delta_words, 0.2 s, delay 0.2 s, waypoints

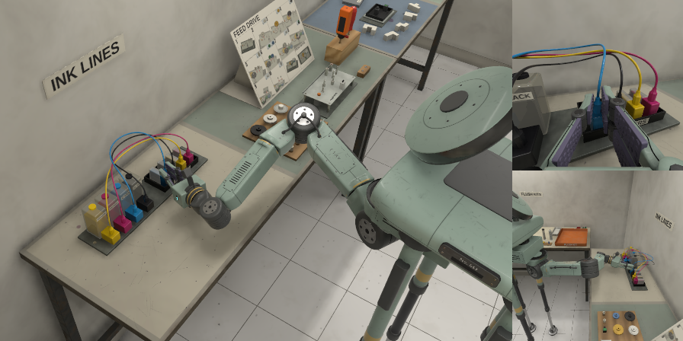R -200 1117 1119, -63 15 76, 77 -2 64, 12. Base. Camera 1192, 4 70 71, 100 -6 0

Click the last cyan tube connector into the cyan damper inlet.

R right 1 up 1 near 2 tipaway 0 open 10 B500500500
